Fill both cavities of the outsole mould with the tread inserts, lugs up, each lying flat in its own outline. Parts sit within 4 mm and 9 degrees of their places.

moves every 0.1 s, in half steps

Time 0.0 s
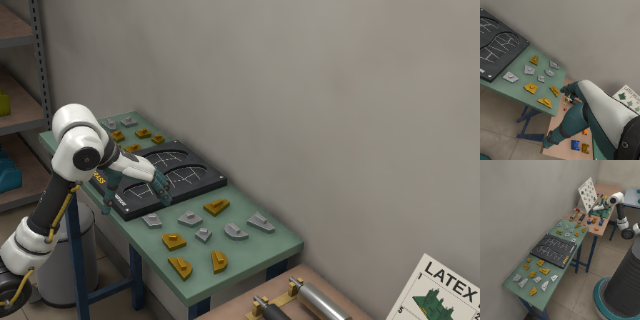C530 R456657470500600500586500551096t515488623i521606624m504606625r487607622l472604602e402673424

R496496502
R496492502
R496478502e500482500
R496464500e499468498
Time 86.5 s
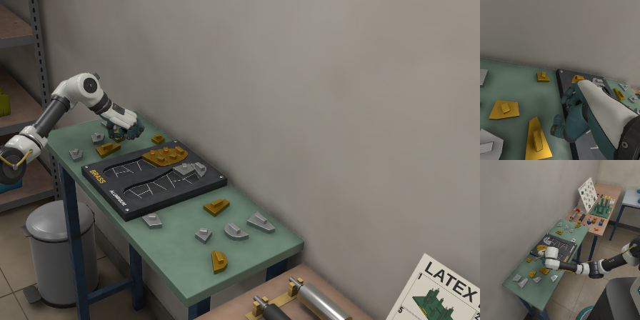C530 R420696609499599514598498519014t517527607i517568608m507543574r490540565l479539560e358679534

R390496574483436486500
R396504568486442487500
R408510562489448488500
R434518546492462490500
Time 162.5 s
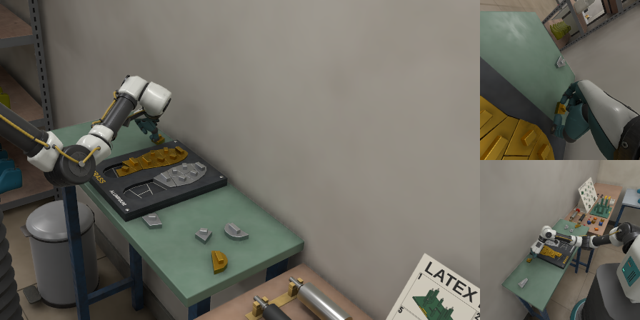C530 R442695615523594526437494578013t518527606i518567608m507543574r490540566l479539560e405669522

R520510594514528481500
R514516572511522483500
R509518545507514487500
R504516520
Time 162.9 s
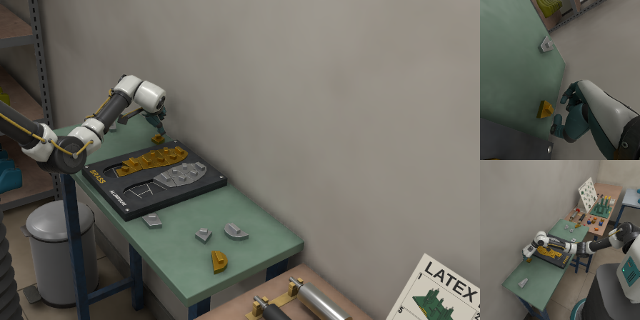C530 R446698631536589528449494586013t518527606i518567608m507543574r490540566l479539560e396670535

R501512506503502496500
R497506499
hold
hold
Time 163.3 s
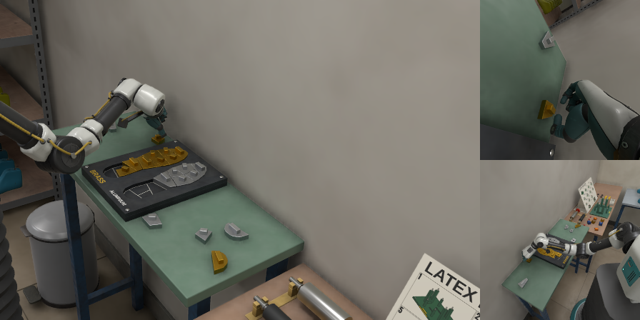C530 R446700632538588528450494586013t518527606i518567608m507543574r490540566l479539560e395670536

hold
hold
R499504498t500505501i500495500
R499512498
R499518498t500504500i501495500
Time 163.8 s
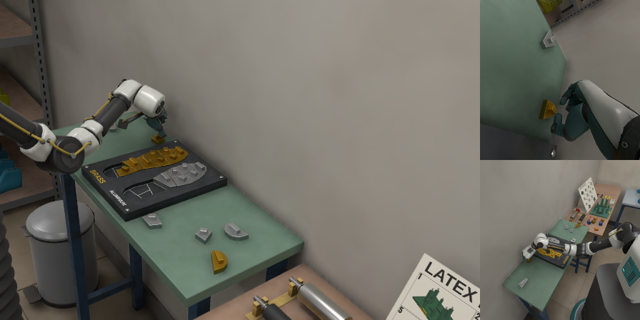C530 R446701632538588528450494586010t518529607i517565608m507543574r490540566l479539560e395671536

R497516499i501495500
R496510497t500501500i501495500
R496504497t500496500i500495500
R497498499i500495500
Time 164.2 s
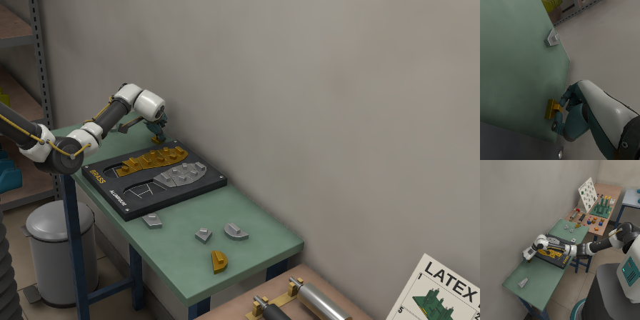C530 R446705632538588528450494586004t517531607i519558608m507543574r490540566l479539560e395671536

Rt500502499i500498499m500500499
Rt501507498i501497497m500500497r500501498l500500498
Rt501510497i501495496r500500497l501500497
Rt500507497m500500497r500500497
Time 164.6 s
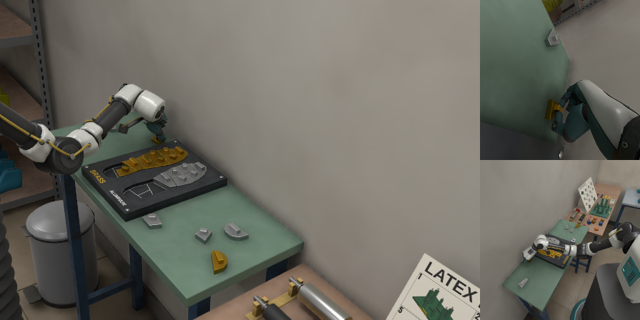C530 R447705632538588528450494586002t518533606i519557608m507543572r490540564l479539558e395671536

Rt500507497i501493496m500500497r500500497l501501497
Rm500500497r500500497
R496494497m500500497r500500497l500500498
Rm500500497r500500497l500500498
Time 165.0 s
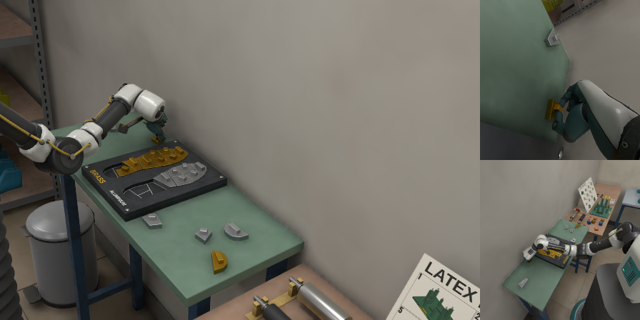C530 R446705632538588528450494586002t518533606i518557608m507543568r490540560l479540555e395671536

hold
Rm500500497r500501497l500501498
hold
hold
R497482499m500501498r499501499l500501499
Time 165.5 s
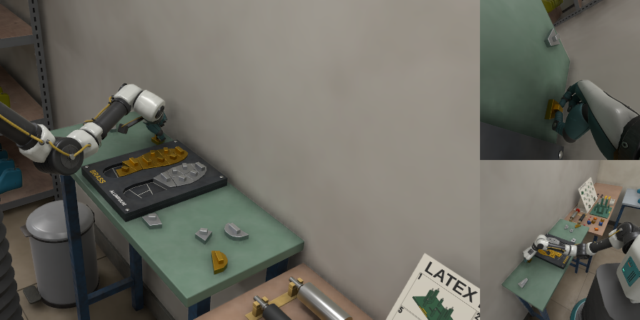C530 R446705631538588528450494586002t518533606i518557608m507543564r490541557l479541552e395671535

R497468499
R497452499
R496444497m500501499r500502499
R493446488500494500500
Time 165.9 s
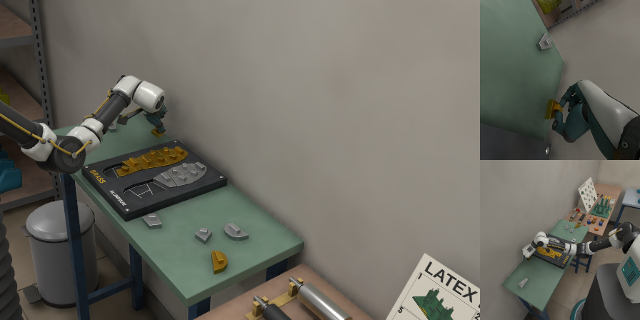C530 R446696631538588529449494586003t518533606i518557608m507545563r490542556l478542551e396670536

R487458477500484500500
R480474456500470500500
R474482441500458500500
R470488425498448501500
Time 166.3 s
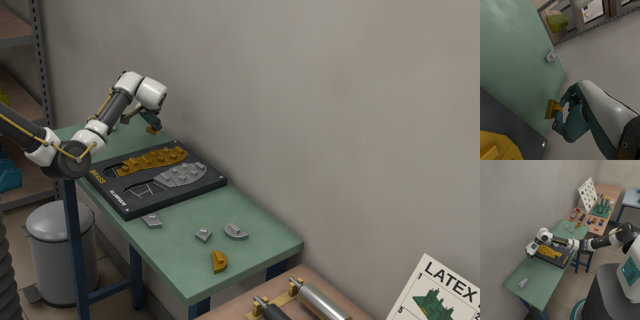C530 R443692623531588536432494573003t518533606i518557608m507545562r490543556l478542551e402670528

R465490416498442501500
R463492411498438501500
R460494410498438501500
R461494412498438501500
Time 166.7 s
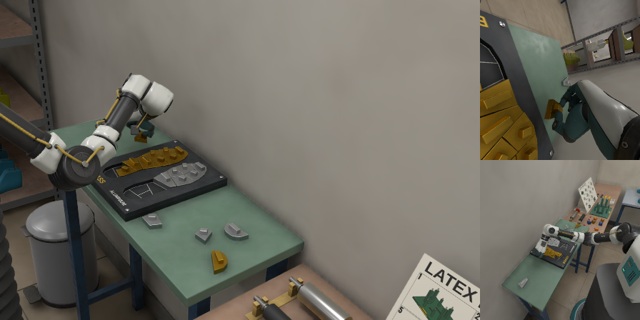C530 R435691606515588545409495540003t518533606i518557608m507545562r490543556l478542551e411665513

R463496411499438503500
R464496413499438503500
R464498413498438501500
R466504418498442501500
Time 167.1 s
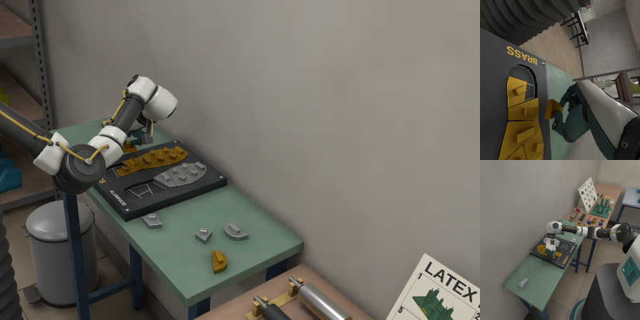C530 R428691591498588547400495505003t518533606i518557608m507545562r490543556l478542551e418659502

R469510428498448501500
R476514445498462501500
R483514464498474501500
R490514482
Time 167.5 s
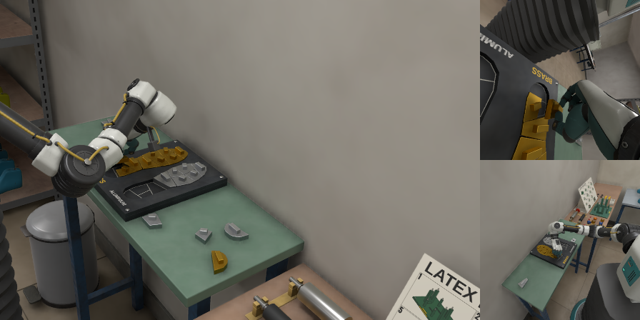C530 R423694579485589544403495476003t518533606i518557608m507545562r490543556l478542551e419658498

R496512493
R497508499
hold
hold
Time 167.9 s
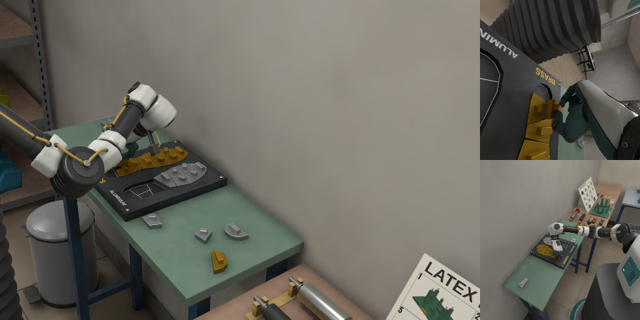C530 R423696579484589543403494476003t518533606i518557608m507545562r490543556l478542551e418659498

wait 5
R497498499
R498498501
hold
hold
